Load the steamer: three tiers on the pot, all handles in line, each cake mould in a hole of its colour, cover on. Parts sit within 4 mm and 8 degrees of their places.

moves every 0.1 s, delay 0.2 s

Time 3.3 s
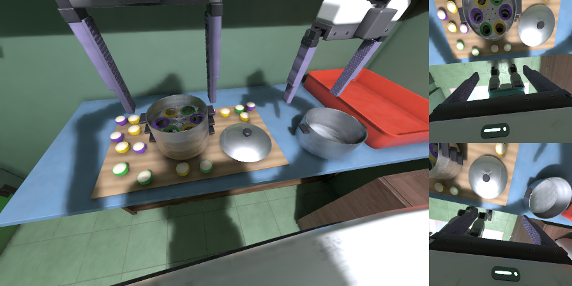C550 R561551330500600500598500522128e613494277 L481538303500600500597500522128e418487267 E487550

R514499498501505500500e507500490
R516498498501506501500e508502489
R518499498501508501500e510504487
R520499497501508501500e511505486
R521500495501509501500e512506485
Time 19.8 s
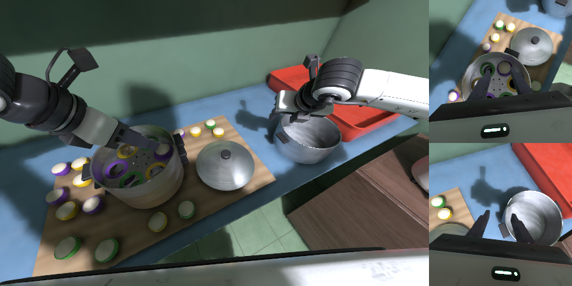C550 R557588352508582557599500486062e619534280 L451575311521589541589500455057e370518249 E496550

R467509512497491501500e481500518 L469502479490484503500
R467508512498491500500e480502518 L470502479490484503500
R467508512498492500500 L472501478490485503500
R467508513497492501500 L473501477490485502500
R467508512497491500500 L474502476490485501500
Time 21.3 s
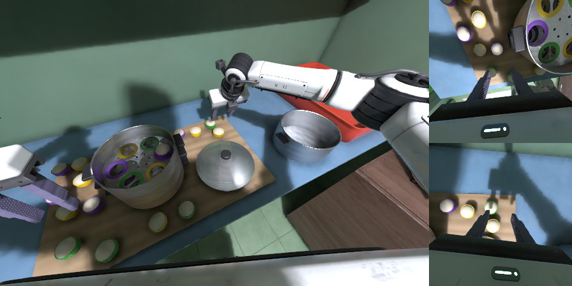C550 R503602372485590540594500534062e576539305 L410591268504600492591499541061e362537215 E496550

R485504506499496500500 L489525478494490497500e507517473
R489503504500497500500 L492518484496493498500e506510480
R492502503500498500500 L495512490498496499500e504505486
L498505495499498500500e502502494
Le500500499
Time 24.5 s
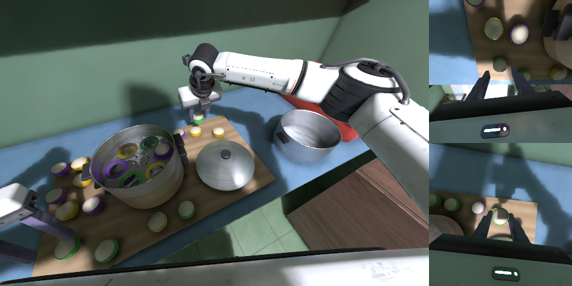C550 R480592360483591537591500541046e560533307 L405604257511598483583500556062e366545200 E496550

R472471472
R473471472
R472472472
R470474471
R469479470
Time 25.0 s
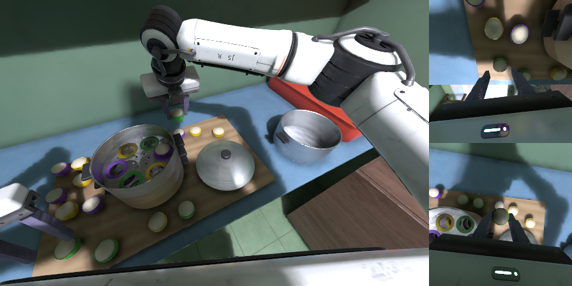C550 R464576345484591537591500541046e548523305 L405604257511598483583500556062e366545200 E496550

R469487469
R472493472
R476498476
R483502483
R490505490
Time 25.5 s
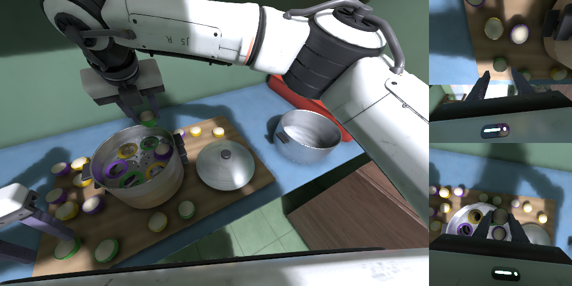C550 R448569329484591537591500541046e534518300 L405604257511598483583500556062e366545200 E496550

R495505495
hold
hold
hold
R500511500 L500507501
R500524500 L500515501
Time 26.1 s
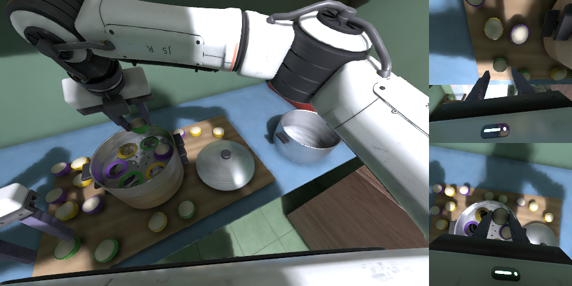C550 R445571326483591537591500541046e531519299 L405604257511598483583500556062e366545200 E496550

R500532501 L500521500
R500535500 L500522500500500500490
R500528500 L500518500
R500519500 L500512500
R501509500 L500506500
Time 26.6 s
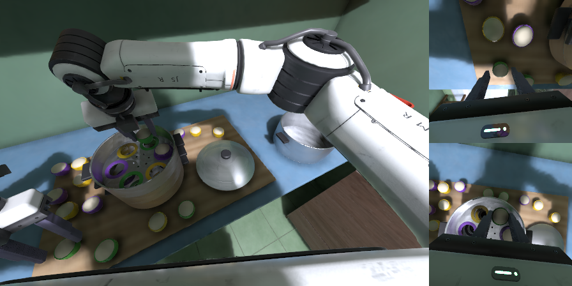C550 R445586326484591537591500541046e531526301 L405613257512598483583500556062e365544200 E496550

R500503499
hold
R500500499500500500511 L500499500500500500490
hold
hold
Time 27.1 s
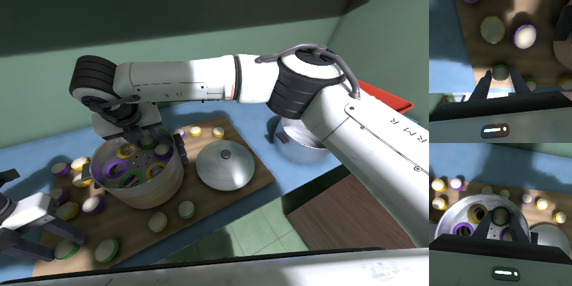C550 R446589326483591537591500541046e532527301 L405615257511598483583500556047e365544200 E496550

hold
R500498500 L500499500500500500494
R500489501 L501491501
R500478501500500500505 L504482503
R501465501 L509472508500501500500
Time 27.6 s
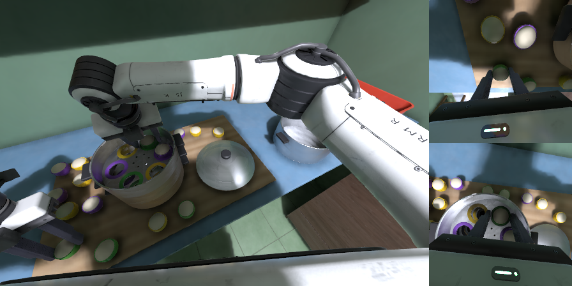C550 R446588326483591537591500541057e532526301 L405614257511598483583500556047e365544200 E496550

R504458504499500500500 L514464512500502500500
R514464516497502499500 L519461516499503500500
R525476528496504498500 L521462519499503499500
R531489536495505498500 L522462521500503499500
R533501538494505498500 L523462520500503499500
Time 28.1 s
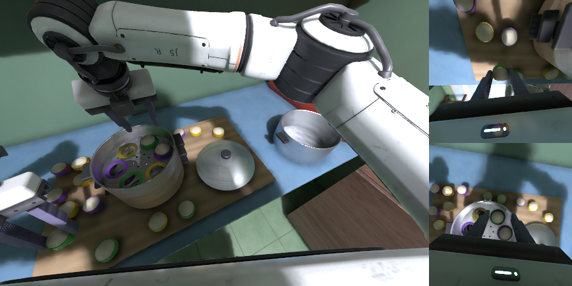C550 R450570331485592535592500539062e535518301 L412597263510598483585501553047e362537216 E496550

R530518534495505498500 L523462520500503499500e505470540
R526532530496504498500 L524463521500503500500e507467538
R524538527496503498500 L525467523500503500500e512467539
R523540525497503498500 L528473526500503499500
R521540524497504499500 L531483528500503499500
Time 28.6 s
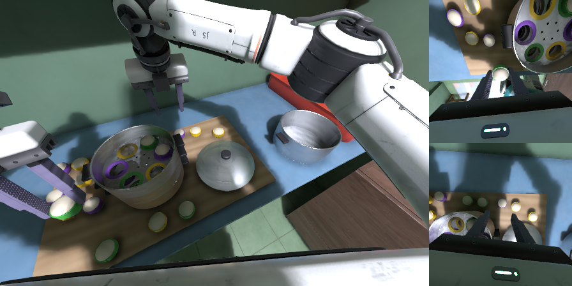C550 R466578350491596526595500531062e541525304 L425576275509598482588501548047e366521238 E496550

R520539522497504499500 L531493528500504499500
R516534519498503499500 L527499524500504499500
R512528514498502500500 L521502519
R507520508499501500500 L514504513501501500500
R504513504 L508505507501501500500
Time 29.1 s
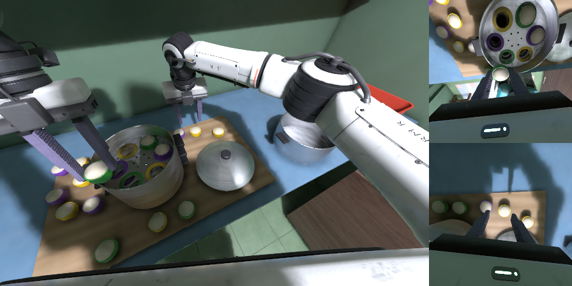C550 R477599361495598521597500525062e542535305 L440570289509598480591501542047e376510257 E496550

R501506502 L503503503
hold
hold
R500500499
hold
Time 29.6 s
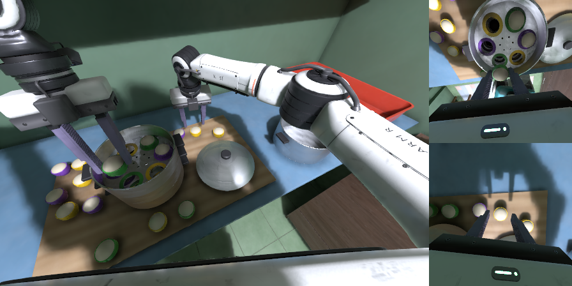C550 R478604363495598520597500524062e542537305 L443571292509598481591500541047e377510260 E496550

hold
R500507500 L500511500
R500515501 L500524500e498506501
R500521501 L500533500e498509502
R500522500500500500490 L500535500e498511503
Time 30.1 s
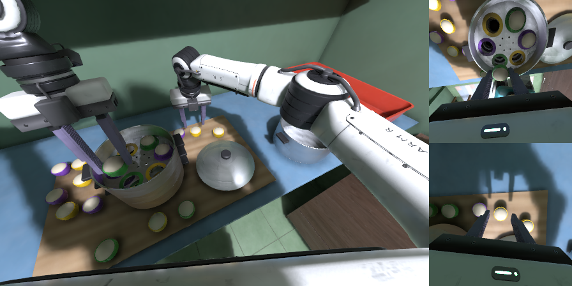C550 R479606363495598520597500524062e542538305 L443575292508598481591500541047e377512260 E496550

R500518499 L500529500
R500512500 L500519500
R500506500 L500509500
hold
hold
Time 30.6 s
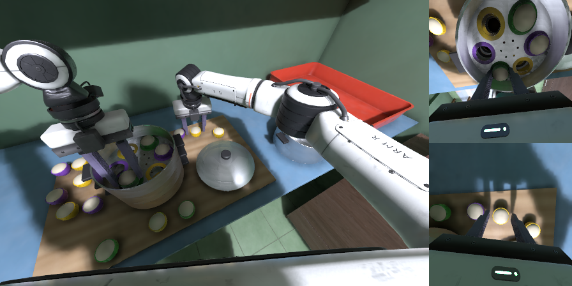C550 R479615363495598520597500524052e542543304 L443589292509598481591500541047e376516261 E496550

R500500500500500500490 L500499500500500500510
hold
hold
hold
R500498500500500500494 L500499500
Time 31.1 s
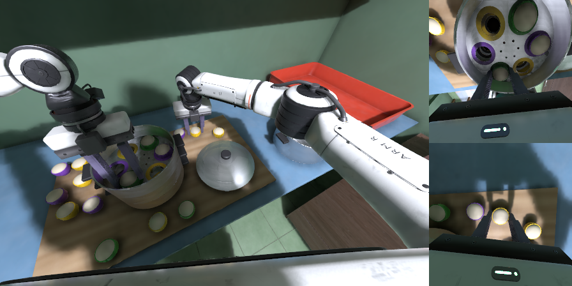C550 R479615363495598520597500525047e542543304 L443589292509598481591500541057e376516261 E496550

R500491499 L500490500
R499483497500499500500 L500479500500501500505
R497474492500497500500 L500467500
R496466486500496500500e509487503 L495459500500502500500
R494463480499494500500 L480464499501507501500e494491485
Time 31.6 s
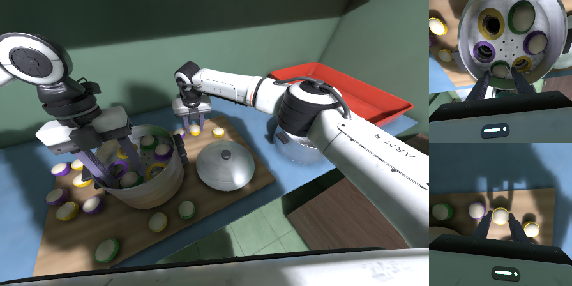C550 R478610362495598520597500526047e543539305 L443583292508598481591500541062e377514260 E496550

R493463476499492499500 L465475498503512501500e488498478
R491464473500491499500 L456488499503515501500e484507475
R491465472500492500500 L453498499503517501500e484514474
R492465473499492500500 L452501499504517501500e485516472
R492465473499491500500 L452503499504517502500
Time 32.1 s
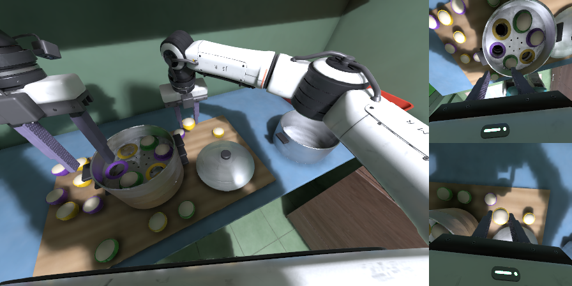C550 R474590350492598520592500539047e548530306 L427569291505599484598499522062e370515248 E496550

R491465471499491500500 L452508499504517502500
R490468469499490500500 L453514499504517501500
R488478464499488500500 L457523499504516500500
R487489459500487500500 L460531500503514500500
R486495457500487499500 L463536500503513501500
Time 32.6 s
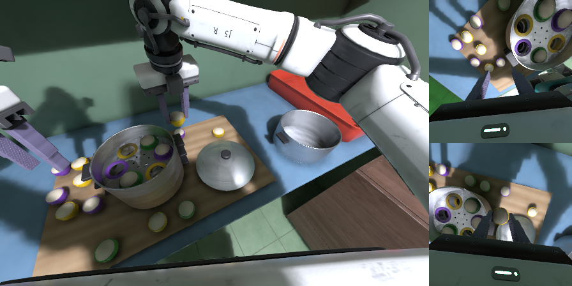C550 R469571333488598518584500555047e548521305 L401573291500600492599499490062e364526232 E496550

R486498457499487499500 L465537499504513501500
R487500458499487500500 L466537499503512500500
R488500462499488501500 L468535500503511500500
R490501468499490500500 L474531500503509500500
R492503475499492500500 L480525500502507500500
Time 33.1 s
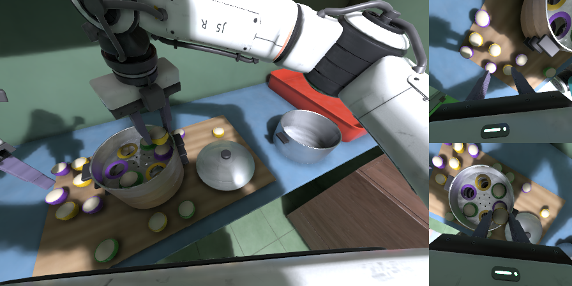C550 R462569310485598515567500574047e545519304 L381593290500600497594499466062e362535219 E496550

R495504484500494500500 L487518500501505500500
R498504491 L494512500
R499503496500499500500 L497506500
hold
R500500500
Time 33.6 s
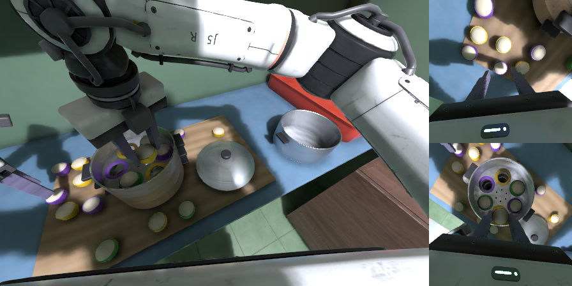C550 R458571300483598512559500581047e542520303 L373604290500600499590499457062e362537216 E496550

hold
R500502500 L500501500
R500511500 L501507500501500500500
R500522500 L502515499
R500531500 L501520499
R501535500 L500522500500500500490
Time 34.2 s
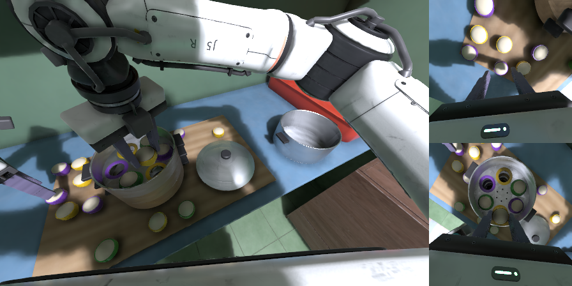C550 R458575300483598512559500581047e542523304 L373606290500600500590500457062e362537216 E496550

R500529501 L500518501
R500519500 L500512500
R500509500 L500505500
R500502500
L500500500
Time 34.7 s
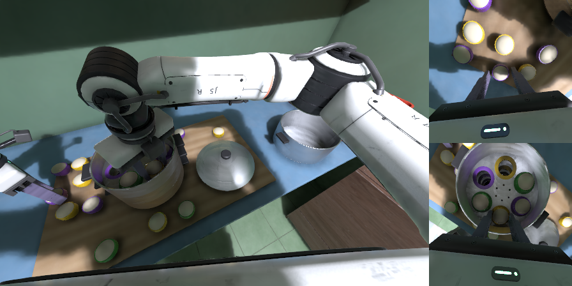C550 R458589299483598512559500581047e543529305 L374615290500600500590500457052e362537216 E496550

R500500500500500500510 L500500499500500500490
hold
L500500500
hold
L500500500500500500495
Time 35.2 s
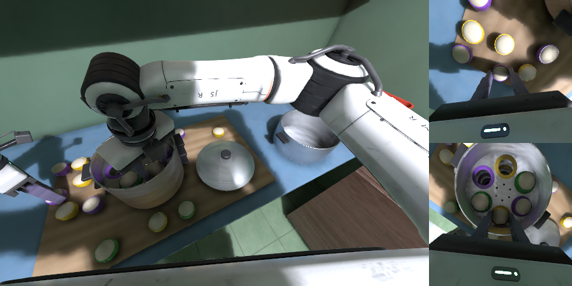C550 R458589300483598512559500581047e543529305 L374615290500600500590500457046e362537216 E496550

hold
R500498500 L501499500
R500492500 L502491501
R500484500 L505482502500501500500
R501474500 L512473502500502500500
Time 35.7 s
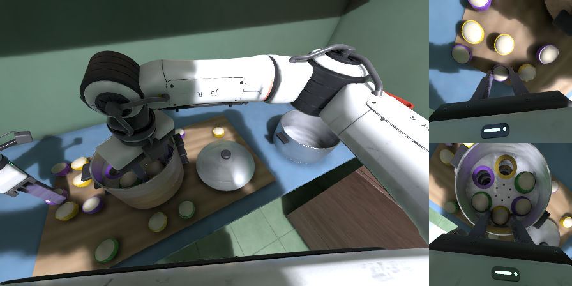C550 R458588300483598512559500581057e543528305 L374614290500600500590500457046e362537216 E496550

R503468501500501500468 L520466504500502500500
R514470504499506500500 L527464506500502500500
R525477507499511499500 L531464506499503500500
R532487509500513499500 L533464507499503500500
R534497509499514499500 L533465507499503499500e502485522
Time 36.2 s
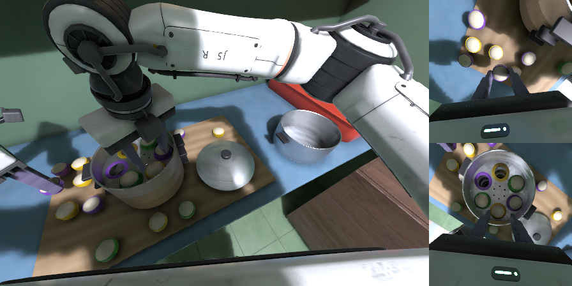C550 R464573301484598513566500575057e548521304 L386596293499600501588501453046e362534221 E496550

R534505509499515499500e527506503 L533466506500503499500e503481523
R534512509499515499500 L533466506500503500500
R534519509499514499500 L535469507500503500500
R532524509499513499500 L539474508499504499500
R527529508499511499500 L541482509499504499500
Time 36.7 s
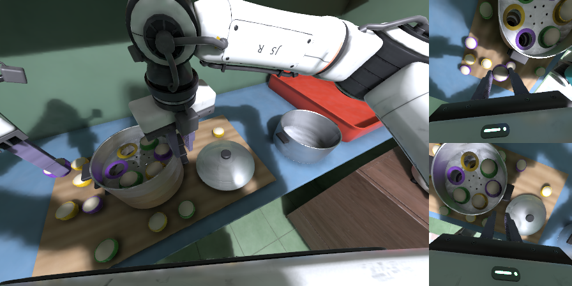C550 R483577306489598516584501554025e564524306 L404577296499600501585501448046e364524234 E496550

R521530506499509499500 L542490509500504499500
R516526504500507499500 L537496508500503499500
R513521503500506499500 L530498506500503500500
R509516502499504500500 L522499504
R506510502500502500500 L515500503501501499500e506492508
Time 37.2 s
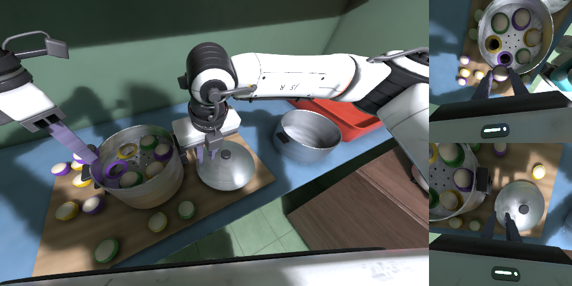C550 R495591309493598516592500540025e573531306 L425571301499600500582500442046e371515250 E496550

L507500502
R500501500
hold
hold
L500511500
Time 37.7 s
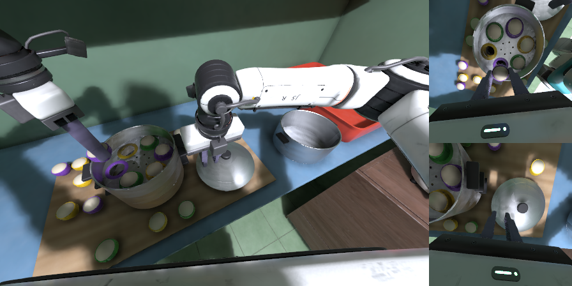C550 R496595310493598516592500538025e575533305 L429571301500600500581500442046e372513253 E496550

L500524500
L500532501
L500535501
L500529500
L500519499500500500511
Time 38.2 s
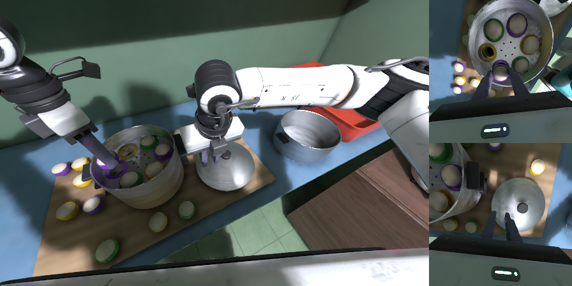C550 R496594310493598516592500538025e575533305 L429584302500600500581500442046e371518253 E496550

L500509500
hold
hold
L500498500
L500490499
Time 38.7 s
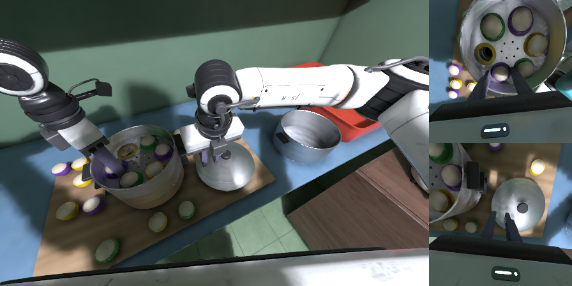C550 R496594310493598516592500538025e575533305 L429589302500600500581500442057e371520254 E496550

L500480500500501500505
L499468500e503486498
L495460500500501500500
L481465501500506500500
L466476502499512500500
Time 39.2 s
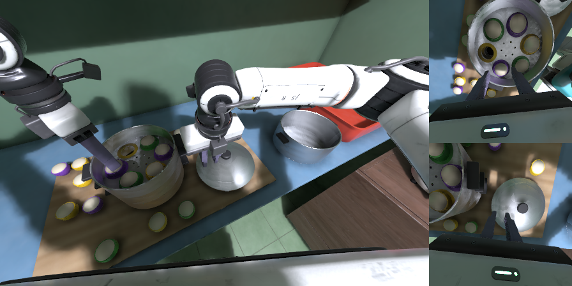C550 R496594310493598516592500538025e575533305 L428576302500600500580500441062e372515252 E496550

L455490503499516500500
L452501503500517500500
L455514503500515501500
L459526503500514501500
L466535503500512501500
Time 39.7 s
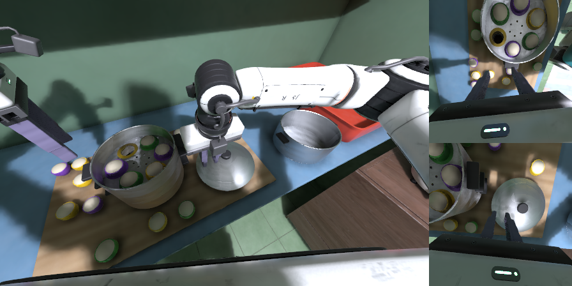C550 R496594310493598516592500538025e575533305 L406572303501600500561499421062e366522241 E496550

L472541502501510501500
L476543501501508501500
L479541501500507501500e497509489
L483535502500506500500e499504495
L487528502501504500500
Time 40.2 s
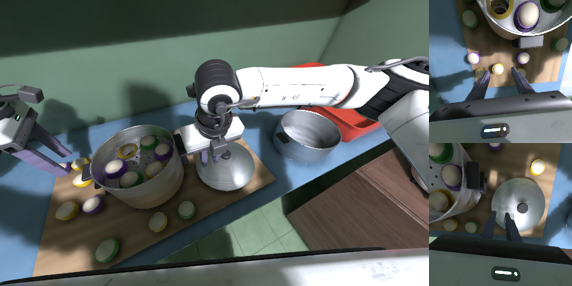C550 R496594310493598516592500538025e575533305 L390594304500600499545499411062e364530234 E496550

L492519501501503501500
L496512500
L499506500
L500502500
hold
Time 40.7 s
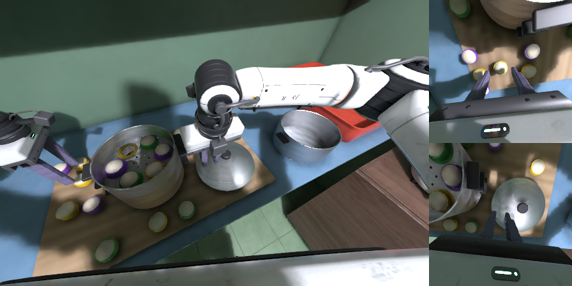C550 R496594310493598516592500538025e575533305 L386604304500600500541500409062e363531233 E496550

hold
L500507500
L500515499
L500520499
L500521500500500500490
L500518500
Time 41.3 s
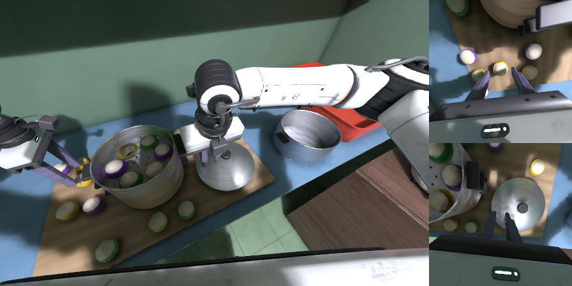C550 R496594310493598516592500538025e575533305 L386608304500600500541500409062e363532233 E496550

L500512500
L500506500
hold
hold
L500500500500500500490
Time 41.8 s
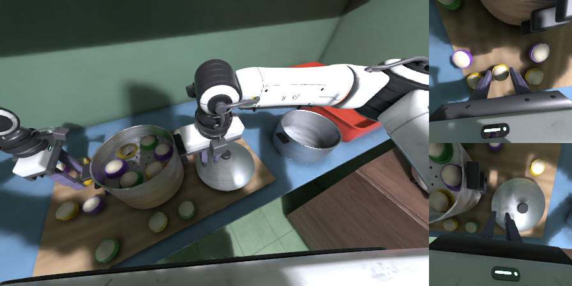C550 R496594310493598516592500538025e575533305 L386615304500600500541500409052e363533234 E496550

hold
hold
hold
L500498500500500500494
L502490501
L505479502500501499500
